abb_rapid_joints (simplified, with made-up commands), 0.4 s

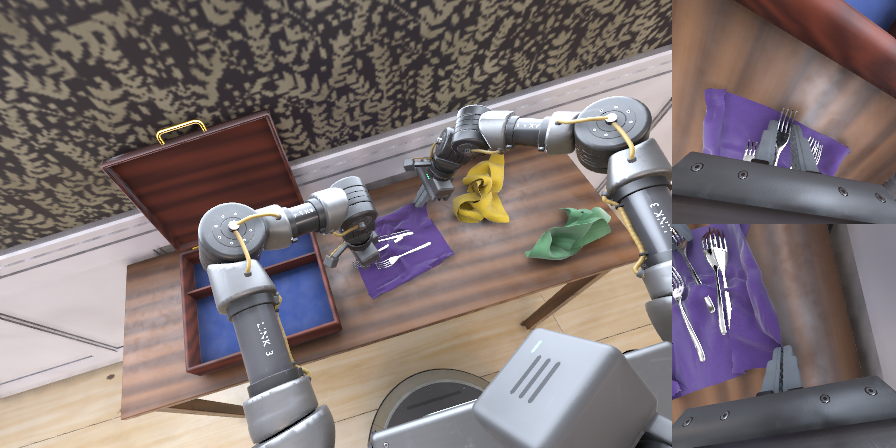R joints 97 16 -117 73 -48 24 64, 628 -97 18, 1 37 -93, 100 0 0, 2. L joints 101 12 -115 98 -66 7 100, 514 102 18, 1 0 -100, 97 25 1, 19. Torso joints 607. Base. Camera 128 145 883, 51 -1 -86, -26 -95 -15
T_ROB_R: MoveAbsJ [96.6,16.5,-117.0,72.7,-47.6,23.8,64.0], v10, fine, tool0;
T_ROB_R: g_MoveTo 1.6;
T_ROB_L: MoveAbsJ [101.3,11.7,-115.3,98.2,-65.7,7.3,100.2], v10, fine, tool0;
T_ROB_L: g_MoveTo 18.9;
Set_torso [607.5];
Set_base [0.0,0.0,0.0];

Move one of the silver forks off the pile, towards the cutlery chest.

T_ROB_R: MoveAbsJ [96.7,16.5,-117.0,72.8,-47.6,23.7,64.1], v10, fine, tool0;
T_ROB_R: g_MoveTo 0.0;
T_ROB_L: MoveAbsJ [101.7,15.5,-115.5,101.9,-65.9,6.1,99.6], v80, fine, tool0;
T_ROB_L: g_MoveTo 9.2;
